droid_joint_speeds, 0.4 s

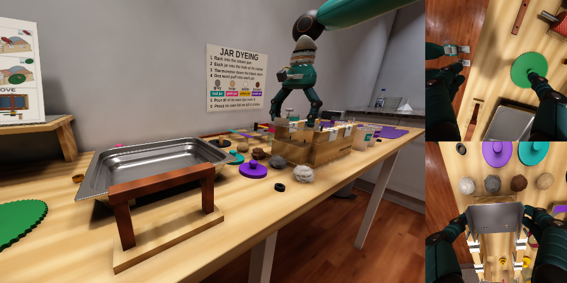R joints 75 116 -78 101 109 -77 16, 324 -568 1011, 3 0 -100, 96 -26 2, 93, tips 0 -57 146, 12 53 146, -12 53 146. L joints 106 48 -81 104 -81 92 79, 432 95 1024, 6 15 -99, 100 3 6, 114, tips 0 66 146, 12 -65 146, -12 -65 146. Torso joints 481. Base. Head -46 17. Camera 173 -67 1081, 67 -69 -30, -72 -70 0

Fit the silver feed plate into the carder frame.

[-0.03, -0.02, -0.01, 0.00, -0.06, 0.02, 0.05, 0.38, 0.000, 0.000, 0.000, 0.000, 0.000, 0.000, 0.000, 0.000, 0.000, 0.00, 0.00, 0.00, 0.00, 0.00, 0.00, 0.00, 0.10, 0.000, 0.000, 0.000, 0.000, 0.000, 0.000, 0.000, 0.000, 0.000, 0.000, 0.000, 0.000, 0.000, 0.00, 0.00]
